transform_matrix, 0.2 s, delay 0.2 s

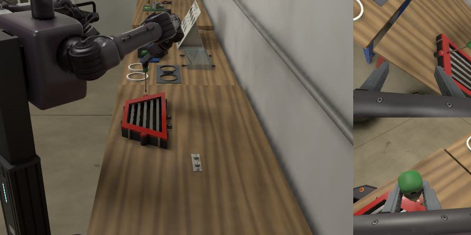R 585 139 227, -24 66 -71, 95 33 -1, 33. L 531 390 225, 49 -43 -76, -25 -90 35, 79. Base. Camera -546 -1275 845, 61 65 -45, 74 -68 2
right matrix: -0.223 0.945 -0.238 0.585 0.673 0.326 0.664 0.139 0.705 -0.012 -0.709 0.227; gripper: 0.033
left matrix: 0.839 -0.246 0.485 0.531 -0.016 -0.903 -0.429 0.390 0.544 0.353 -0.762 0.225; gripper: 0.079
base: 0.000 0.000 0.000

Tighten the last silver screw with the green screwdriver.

right matrix: -0.237 0.942 -0.236 0.593 0.670 0.334 0.663 0.147 0.704 -0.001 -0.710 0.222; gripper: 0.000
left matrix: 0.839 -0.247 0.486 0.530 -0.017 -0.903 -0.429 0.389 0.545 0.352 -0.761 0.226
